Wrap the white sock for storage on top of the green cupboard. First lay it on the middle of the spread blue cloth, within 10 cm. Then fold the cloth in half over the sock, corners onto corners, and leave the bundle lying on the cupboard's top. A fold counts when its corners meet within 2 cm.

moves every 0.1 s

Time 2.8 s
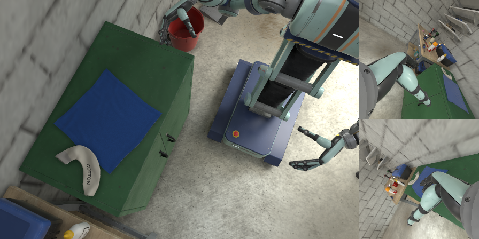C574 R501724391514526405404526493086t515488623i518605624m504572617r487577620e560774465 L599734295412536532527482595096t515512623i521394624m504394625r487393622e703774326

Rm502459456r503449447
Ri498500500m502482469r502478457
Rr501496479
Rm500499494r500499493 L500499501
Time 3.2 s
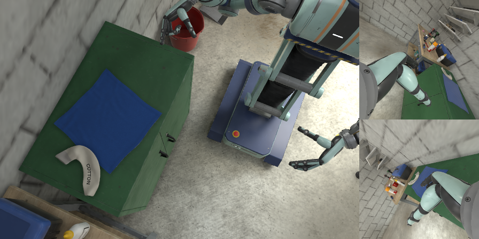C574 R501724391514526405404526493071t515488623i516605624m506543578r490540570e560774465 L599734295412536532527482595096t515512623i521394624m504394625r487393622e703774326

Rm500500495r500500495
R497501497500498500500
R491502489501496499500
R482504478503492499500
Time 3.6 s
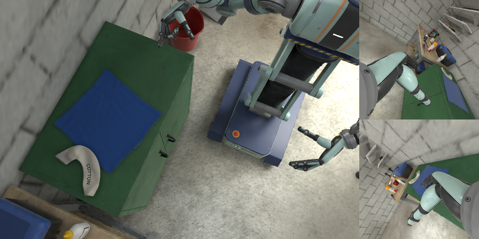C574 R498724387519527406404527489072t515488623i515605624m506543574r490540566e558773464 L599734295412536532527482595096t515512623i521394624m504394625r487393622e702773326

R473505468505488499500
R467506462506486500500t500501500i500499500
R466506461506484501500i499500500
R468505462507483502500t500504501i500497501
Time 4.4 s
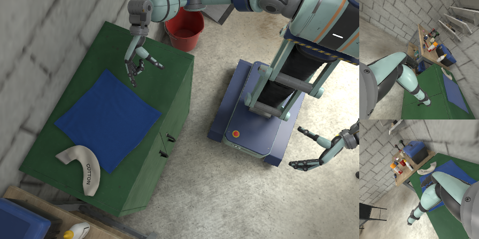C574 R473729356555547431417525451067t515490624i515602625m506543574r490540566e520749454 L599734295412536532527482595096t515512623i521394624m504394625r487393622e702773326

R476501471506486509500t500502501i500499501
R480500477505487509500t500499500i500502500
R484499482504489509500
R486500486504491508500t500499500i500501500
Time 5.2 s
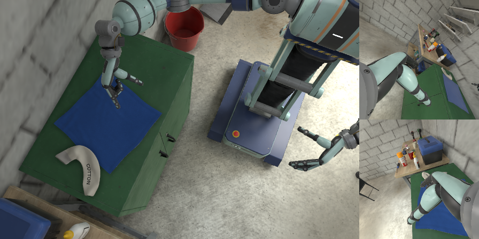C574 R458730341558569457430515430067t515490624i515602625m506543574r490540566e503724436 L599734295412536532527482595096t515512623i521394624m504394625r487393622e702773326

R486496482504490512500e496499437
R486496480505489513500
R487496479505489514500
R487495481505490516500t500501500i500499500
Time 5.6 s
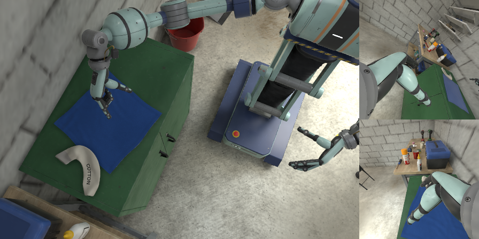C574 R450729333550582471440509421068t515490624i515603625m506543574r490540566e501721416 L599734295412536532527482595096t515512623i521394624m504394625r487393622e702773326

R487495484504490516500
R487494485504490516500
R488494486505491517500
R490495486505492517500
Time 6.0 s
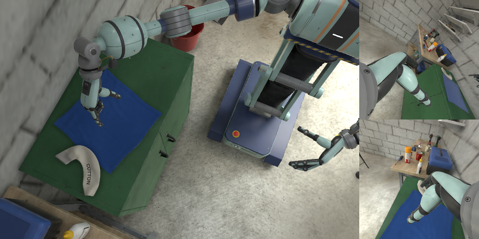C574 R443728326533593484450502413066t515492624i515602625m506543574r490540566e502711402 L599734295412536532527482595096t515512623i521394624m504394625r487393622e702773326

R491496488504492517500
R491495489504492517500
R492495491505493517500
R494495492505493517500t500501500i500499500
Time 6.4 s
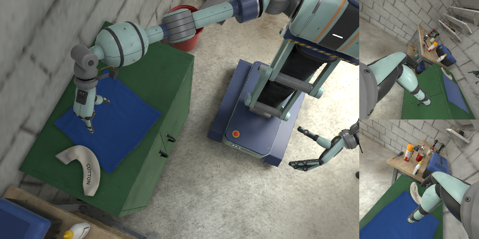C574 R436726321511599494461499408066t515492624i515602625m506543574r490540566e505701392 L599734295412536532527482595096t515512623i521394624m504394625r487393622e702773326

R495495494505493517500
R496495495504494517500
R497496494504495518500
R496498495504495519500
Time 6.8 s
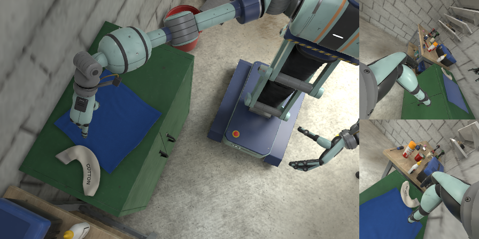C574 R430724317485599501470497405064t515493624i515601625m506543574r490540566e506699387 L599734295412536532527482595096t515512623i521394624m504394625r487393622e702773326

R496496496504495518500i500500501
R496496497504495517500
R496496496504495518500
R496497497504496518500
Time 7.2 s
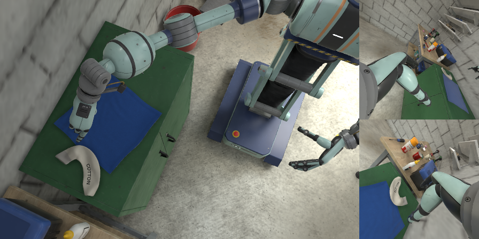C574 R425722314460591507478497403064t515493624i515601625m506543574r490540566e506702388 L599734295412536532527482595096t515512623i521394624m504394625r487393622e702773326

R496496497505496518500
R496495498505496518500t500501500
R496495498505496518500
R495496499506497517500
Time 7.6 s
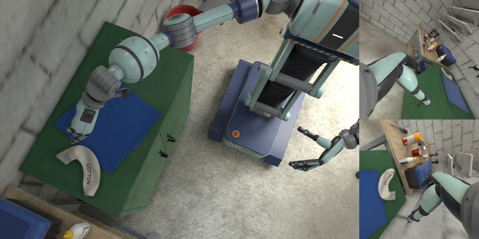C574 R421720312437577512483501401063t515494624i515601625m506543574r490540566e505707391 L599734295412536532527482595096t515512623i521394624m504394625r487393622e702773326

R495495499506497517500
R496496499506498516500
R497496500505498514500
R498496501503498511500e504497488
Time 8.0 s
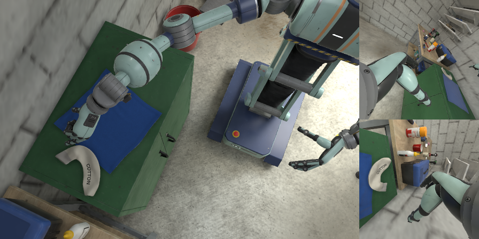C574 R417718311421560516485507401063t515494624i515601625m506543574r490540566e505709392 L599734295412536532527482595096t515512623i521394624m504394625r487393622e702773326

R500498503502499506500
hold
hold
hold
R502500502
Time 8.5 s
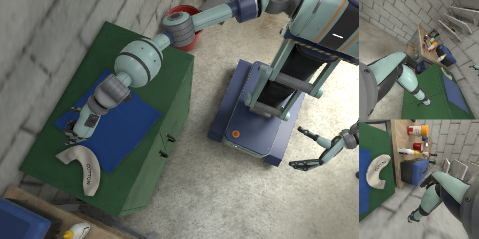C574 R417717311419557516486507401063t515494624i515601625m506543574r490540566e504708393 L599734295412536532527482595096t515512623i521394624m504394625r487393622e702773326

hold
R502502503 L501501502
R502506503e507504482 L501506502e497506497
R502512503e507510482 L501512501e496512496
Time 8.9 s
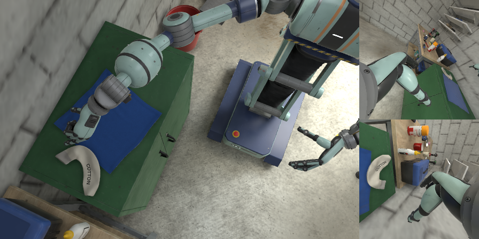C574 R417718311419557516486507401063t515494624i515601625m506543574r490540566e504709393 L599735295412536532527482595096t515512623i521394624m504394625r487393622e703774327

R502519502e507516482 L500518501e496518496
R502521502e507518483 L500521501e497520498
R502526502e507522484 L500526501e499523501
R502524503e507521483 L501524502e498522499
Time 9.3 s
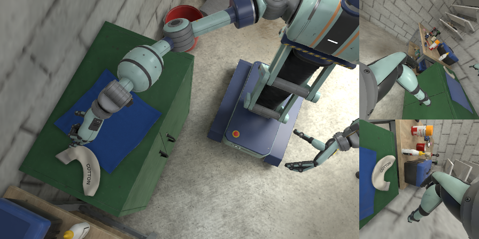C574 R417728311419557516486507401063t515494624i515601625m506543574r490540566e504719393 L599746295412536532527482595096t515512623i521394624m504394625r487393622e703784327

R502520503e507518483 L501519502e496520496
R503520503e507518483 L500520501e496520496
R502522503e507519483 L500521501e497520497
R502520502e507518483 L500520501e497519497
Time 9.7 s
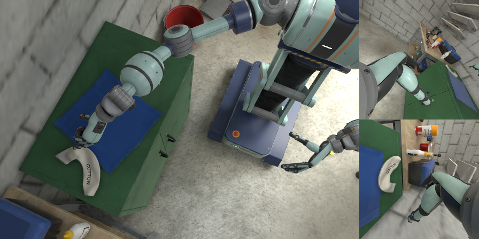C574 R417738311419557516486507401063t515494624i515601625m506543574r490540566e504728393 L599755295412536532527482595096t515512623i521394624m504394625r487393622e703793327

R502518502e507517483 L501518502e496519496
R502520502e506518483 L501520502e496520497
R502522503e506520484 L501521501e497521498
R502521503e506520484 L500521501e497520498
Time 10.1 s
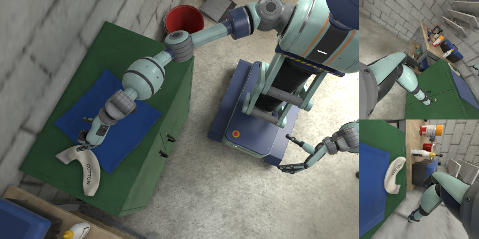C574 R417747311419557516486507401063t515494624i515601625m506543574r490540566e504737393 L599764295412536532527482595096t515512623i521394624m504394625r487393622e703802327

R502518502e506517484 L500518501e496518496
R502519502e506517484 L500519502e497519497
R502519503e506518484 L501519502e497519497
R502519503e506518484 L501519501e497519497
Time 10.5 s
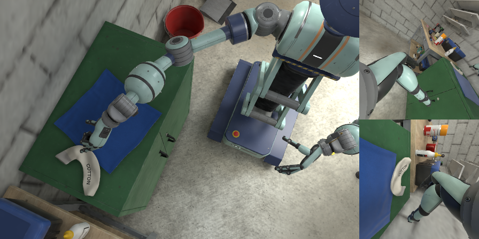C574 R417755311419557516486507401063t515494624i515601625m506543574r490540566e505746393 L599773295412536532527482595096t515512623i521394624m504394625r487393622e703811327

R502520502e506518484 L500519501e497519497
R502521502e506518484 L500520501e497520498
R502518502e506517484 L500518501e497519497
R502514503e506515484 L501514501e495517494
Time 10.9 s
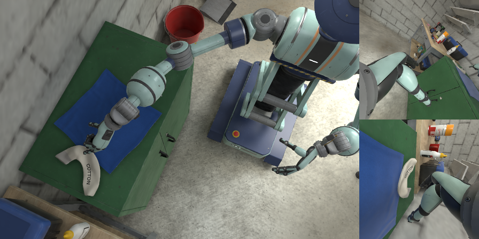C574 R417764311420557516486507401063t515494624i515601625m506543574r490540566e505754392 L599781295412536532527482595096t515512623i521394624m504394625r487393622e703819327

R502508502e506509484 L501508502e495512494
Re506503484 Le496505496
hold
hold
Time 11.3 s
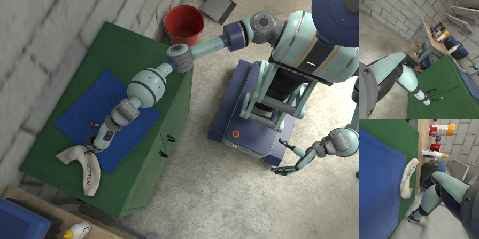C574 R417766311419557516486507401063t515494624i515601625m506543574r490540566e505757392 L599783295412536532527482595096t515512623i521394624m504394625r487393622e702823326

R502501503
hold
R501502502i500499500
R499509499499499501500
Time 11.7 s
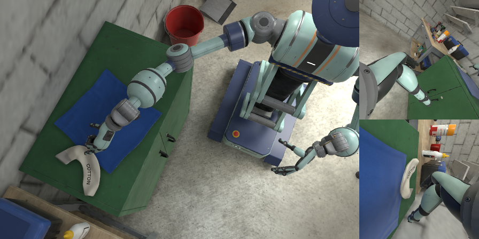C574 R417766311420557516486507401063t515494624i515600625m506543574r490540566e505757392 L599783295412536532527482595096t515512623i521394624m504394625r487393622e702823326

R496517495499498503500t500502500i500499500 L500500501
R492524492500497504500i500499500
R491527490500497504500i500498500
R493527490500497504500
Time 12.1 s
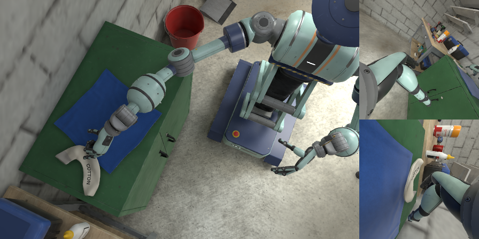C574 R412776307416553513489507401060t515496624i515598625m506543574r490540566e507760388 L599784295412536532527482595096t515512623i521394624m504394625r487393622e702823326

R496524493500497504500
R499519498
R502515502
R504512503
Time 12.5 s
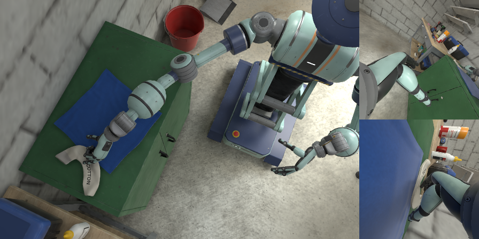C574 R410784304414550511491507401060t515496624i515597625m506543574r490540566e509762383 L599784295412536532527482595096t515512623i521394624m504394625r487393622e702823326

R504511504
hold
R505503506
hold
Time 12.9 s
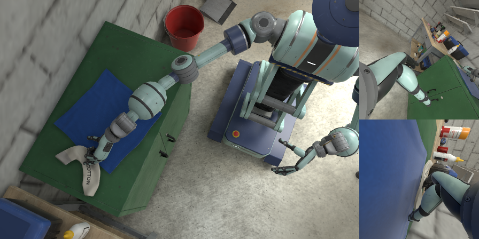C574 R409787304414550511491506401059t515496624i514597625m506543574r490540566e510763382 L599783295412536532527482595096t515512623i521394624m504394625r487393622e702823326

hold
hold
Ri503501500
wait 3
Ri503501501
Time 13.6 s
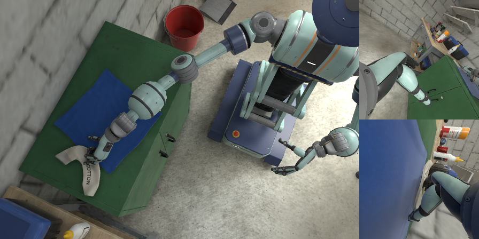C574 R409787304414550511491505401060t515496624i514597625m506543574r490540566e509763382 L599784295412536532527482595096t515512623i521394624m504394625r487393622e702823326

hold
Rt500505500i502496500
Rt500507500i501497499
Rt500507500
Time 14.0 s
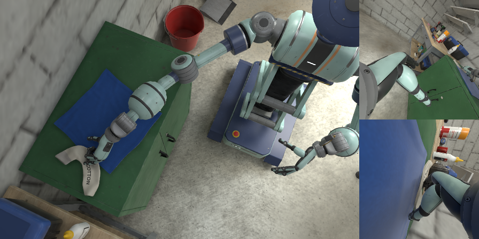C574 R409787303414550510491505401055t516500624i514597625m506543574r490540566e509763382 L599784295412536532527482595096t515512623i521394624m504394625r487393622e702823326

Rt499507500i501494500
Rt499507500i501492501
Rt500506500i502491501
Rt500506500i502492501
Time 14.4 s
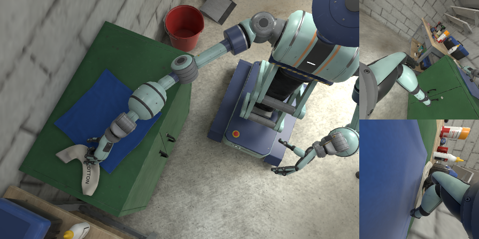C574 R409787303414550511491506401045t515508624i513592625m506543574r490540566e510763382 L599784295412536532527482595096t515512623i521394624m504394625r487393622e702823326

Rt500505501i502493501
Rt500505500i502493500
Rt500503500i502494500
Rt500502500i501494501
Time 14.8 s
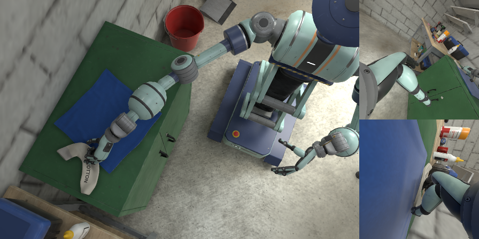C574 R409787303414550511491506401036t515514624i514587625m506543574r490540566e510763382 L599784295412536532527482595096t515512623i521394624m504394625r487393622e702823326

Rt500502500i501493501
Rt500502500
Rt500502500i501496500
Rt500503500i502496500
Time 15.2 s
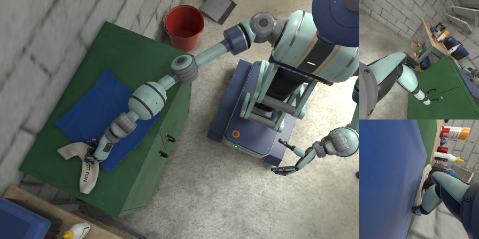C574 R409787303414550511491506401033t515516624i513584625m506543574r490540566e510763382 L599784295412536532527482595096t515512623i521394624m504394625r487393622e702823326

hold
Rt500503500i501495500
Rt500503500i501495500
Rt500503500
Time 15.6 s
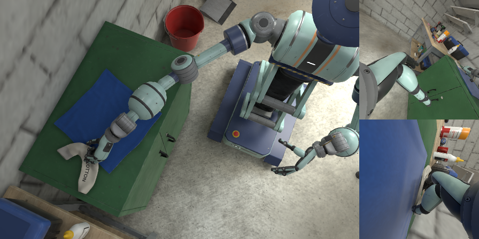C574 R409787303414550511491506401029t515519624i513583625m506543574r490540566e510763382 L599784295412536532527482595096t515512623i521394624m504394625r487393622e702823326

Rt500503500i501495500
Rt500503500
R505501506500500500500t500503500i501495500
Rt500504500i501495500
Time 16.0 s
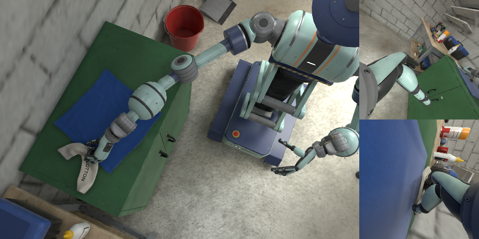C574 R410787303414550510491506401026t515522625i513581625m506543574r490540566e509763382 L599784295412536532527482595096t515512623i521394624m504394625r487393622e702823326

Rt500504500i501495500
Rt500504500i501494500
Rt500504500
Rt500504500i501494500
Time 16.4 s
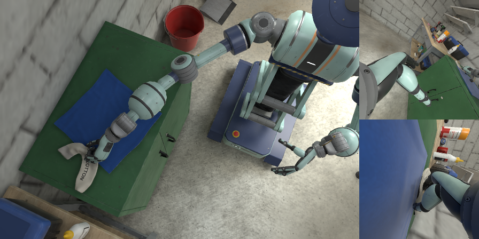C574 R410787303414550510491505401020t515526625i513578625m506543574r490540566e509764383 L599784295412536532527482595096t515512623i521394624m504394625r487393622e702823326

R504500506t500504500
Rt500505500i501494500
Ri501494500
Rt500504500i501494500
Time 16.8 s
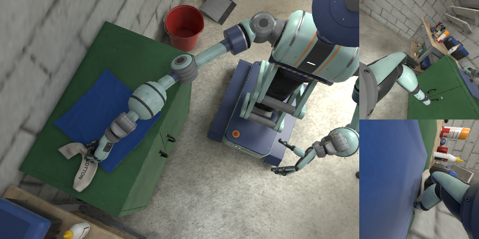C574 R409787303414550510491506401014t515530625i514576625m506543574r490540566e509763383 L599784295412536532527482595096t515512623i521394624m504394625r487393622e702823326

Rt500505500i501494500
Rt500505500i501493500
Rt500506500
Rt501507499i501493499
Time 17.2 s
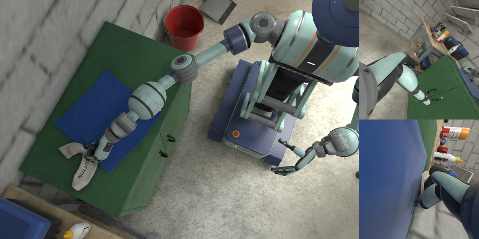C574 R409787303414550510491505401009t514534625i514573626m506543574r490540566e509763383 L599784295412536532527482595096t515512623i521394624m504394625r487393622e702823326

Rt501507499i501492499
Rt501507499
Ri501494500
Rt500507500i501494500
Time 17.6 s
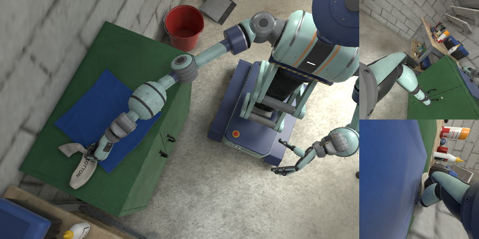C574 R409787303414550510491505401002t515539625i514570626m506543574r490540566e509763383 L599784295412536532527482595096t515512623i521394624m504394625r487393622e702823326

Rt500507500i501498500
Rt500507499
Ri501492499
Rt501510497i501487498m500500499r500500499
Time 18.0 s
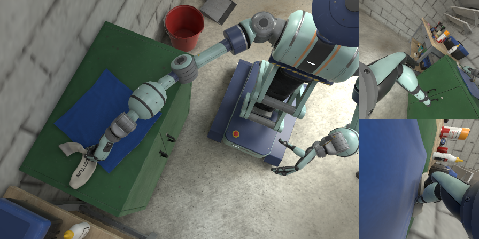C574 R410787304414550510491505401000t514542626i515570626m506543574r490540566e509763383 L599784295412536532527482595096t515512623i521394624m504394625r487393622e702823326

Rt501514495i502483496m500500497r500500497
Rt502516495i503483496m500500497
Rm500500497r500500497
Rm500500497r500500497
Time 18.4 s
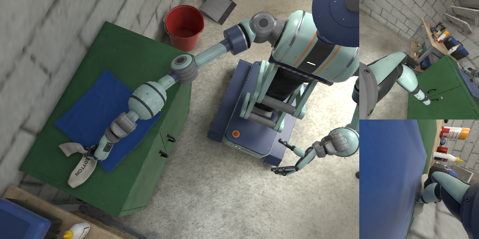C574 R410787303414550510491505401000t514543625i515566626m506543570r490540563e509763383 L599784295412536532527482595096t515512623i521394624m504394625r487393622e702823326

Rm500500497
Rm500500497r500500497
Ri502484496m500500497r500501497
Rm500500497
Rt503515495m500500497r500501498
Rm500501498r500501498
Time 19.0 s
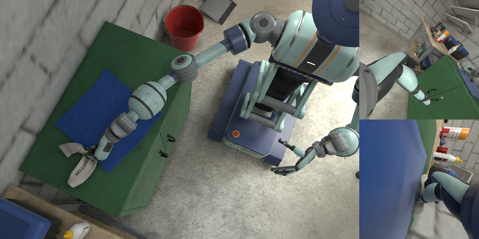C574 R410787303414550510491505401000t513543625i515566626m506544564r490541558e509763383 L599784295412536532527482595096t515512623i521394624m504394625r487393622e702823326

Rt503516495m500501498
R504499506r500501499
R505492507m500501499r500501499
R507482509r500501499
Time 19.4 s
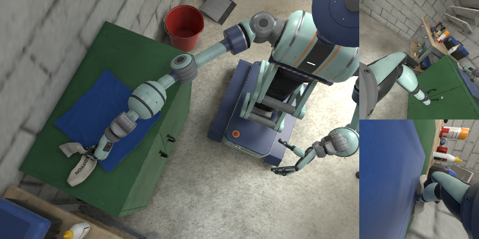C574 R410785304414550511491506401000t513544625i515565626m506545563r490543556e509763383 L599784295412536532527482595096t515512623i521394624m504394625r487393622e702823326

R509472510
R511467512499499498500
R512465514498498496500
R513466517497497493500
